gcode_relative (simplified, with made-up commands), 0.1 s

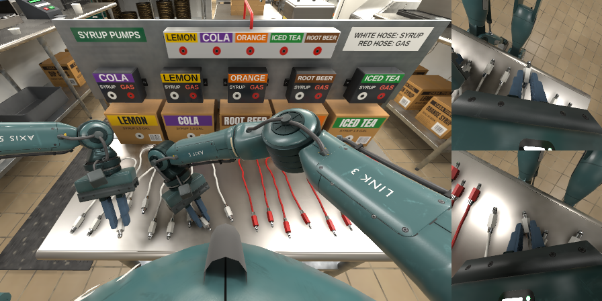R 331 66 16, -41 -40 -82, -69 73 -1, 16. L 296 252 86, -55 -14 -82, -26 97 0, 16. Base. Head 0 46. Camera 110 0 518, 70 0 -72, 0 -100 0

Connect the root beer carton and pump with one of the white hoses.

T1 G91 G1 X-0.2 Y-5.0 Z10.3 A0.0 B0.0 C0.2 S0.0
T2 G91 G1 X0.5 Y3.3 Z5.8 A0.0 B0.0 C-0.4 S0.0
